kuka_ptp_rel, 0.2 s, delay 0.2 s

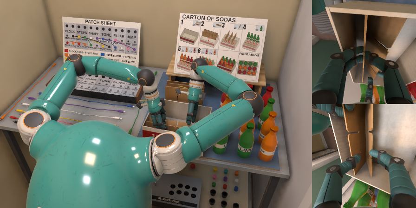R joints 112 77 -79 100 -56 104 -128, 413 -255 120, -48 5 -87, 87 -3 -48, 29, tips 0 -16 145, 12 20 147, -12 40 147. L joints 125 31 -79 101 -76 67 94, 372 -148 105, -9 -32 -94, 100 -4 -8, 0, tips 0 7 143, 12 -7 145, -12 -6 146. Torso joints 391. Base. Camera -503 -353 955, 75 20 -63, 25 -97 -2

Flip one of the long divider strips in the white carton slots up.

R: PTP_REL {A1 -1.85, A2 2.50, A3 1.04, A4 0.41, A5 2.02, A6 -2.80, A7 -1.60}
R: GRIP(29.4)
